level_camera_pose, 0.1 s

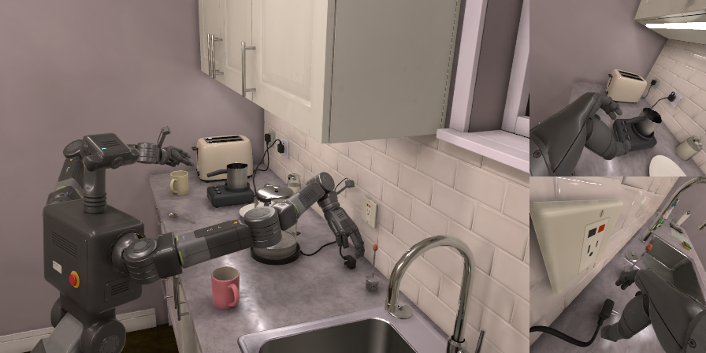R 276 728 1366, 18 98 9, 45 0 -89, 82, tips 15 -2 124, 24 95 126, 7 95 125, -10 41 65, -22 39 60. L -298 567 1777, 77 53 36, 38 8 -92, 49, tips 15 -15 124, 24 -79 126, 6 -79 126, -10 -41 66, -22 -39 60. Base. Camera 800, 0 33 94, 100 0 0
R569682592518598509545500411082t500500500i500500500m500500500r500500500l500500500 L426642694577553536538508408049t500500500i500500500m500500500r500500500l500500500 B500500500

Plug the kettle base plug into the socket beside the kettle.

R569682591519598510545500410079t500504500i500498500m500498500l500501500 L425641694577553536538508408049i500499500
